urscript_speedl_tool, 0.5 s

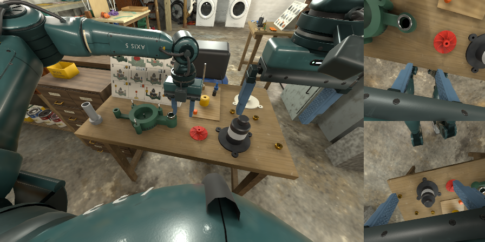R 178 179 192, 0 100 0, -98 0 21, 110. L 4 322 347, -1 100 -1, 98 0 -21, 46. Base. Head 12 47. Camera 487, 0 73 68, 100 0 0

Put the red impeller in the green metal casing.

speedl(in_tool([0.000, 0.000, 0.000, 0.00, 0.00, 0.00]), a=5) # right
rq_move(0) # right
speedl(in_tool([0.080, 0.107, 0.147, 0.01, 0.00, 0.00]), a=5) # left
rq_move(148) # left
set_base([0.000, 0.000, 0.000])
set_head([0.00, 0.00])
